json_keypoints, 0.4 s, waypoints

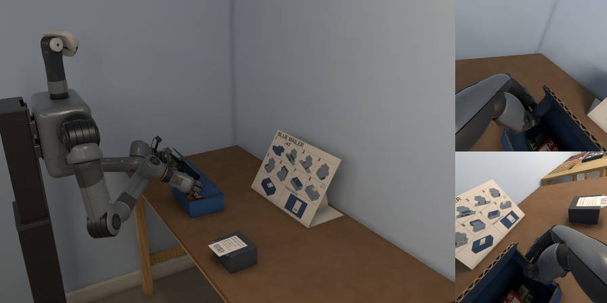R 515 -85 941, 71 37 -60, 35 -92 -15, 6, tips 16 37 124, 25 59 125, 6 58 126, -14 43 56. L 528 142 940, 68 -42 -60, -41 -90 16, 5, tips 18 -36 124, 25 -59 126, 6 -56 124, -14 -43 56. Base. Camera -122 -1599 1759, 42 82 -38, 89 -46 -2
{"right": {"points": [430.1, -129.3, 1012.6, 510.9, -73.3, 942.5, 519.8, -97.0, 938.6], "thumb": [15.6, 36.6, 124.2], "index": [24.6, 59.4, 124.9], "middle": [5.6, 57.9, 125.6], "ring": [-13.6, 42.9, 56.2]}, "left": {"points": [446.1, 191.7, 1012.1, 522.4, 130.6, 941.5, 532.7, 153.0, 937.6], "thumb": [17.8, -35.9, 123.7], "index": [24.5, -58.8, 125.9], "middle": [5.6, -55.9, 123.6], "ring": [-13.6, -43.0, 56.4]}, "base": [0.0, 0.0, 0.000]}

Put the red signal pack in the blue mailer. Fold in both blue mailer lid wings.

{"right": {"points": [396.3, -108.2, 1055.9, 468.9, -41.6, 982.1, 491.0, -91.5, 979.0], "thumb": [16.6, 22.9, 124.2], "index": [26.0, 76.5, 123.5], "middle": [5.6, 73.9, 124.1], "ring": [-13.5, 41.4, 62.4]}, "left": {"points": [427.9, 207.0, 1043.8, 489.6, 126.7, 972.3, 521.3, 180.1, 966.8], "thumb": [16.8, -16.6, 123.8], "index": [27.0, -81.4, 123.7], "middle": [5.6, -79.6, 124.3], "ring": [-13.5, -41.4, 62.6]}, "base": [0.1, 0.0, 0.000]}
